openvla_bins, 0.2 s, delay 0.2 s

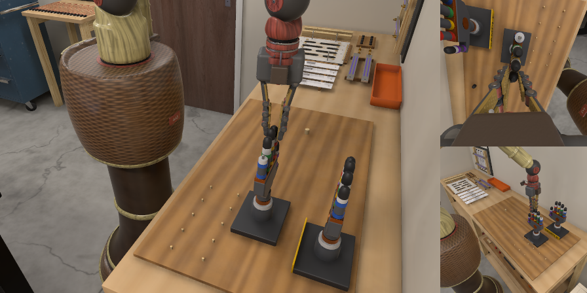R 123 -43 772, 1 82 58, -98 -11 16, 17. Base. Camera 693, 0 -81 -58

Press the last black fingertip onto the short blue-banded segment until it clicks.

128 128 128 128 128 128 57 128 128 128
